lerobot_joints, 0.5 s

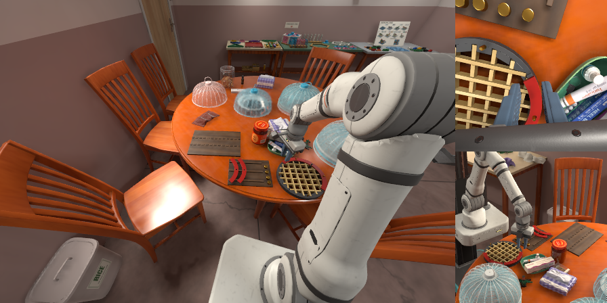R joints -5 18 113 -1 49 -117, 522 35 68, 0 -1 -100, 85 52 0, 26. Torso joints 325. Camera 1 171 597, 66 18 -73, 26 -96 0
{"j1.pos": -4.6, "j2.pos": 17.7, "j3.pos": 113.2, "j4.pos": -0.5, "j5.pos": 48.9, "j6.pos": -116.5, "grip.pos": 23, "t1.pos": 325.4}

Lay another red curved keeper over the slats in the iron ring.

{"j1.pos": -11.8, "j2.pos": 15.2, "j3.pos": 116.9, "j4.pos": -0.1, "j5.pos": 47.7, "j6.pos": -132.0, "grip.pos": 23, "t1.pos": 325.4}
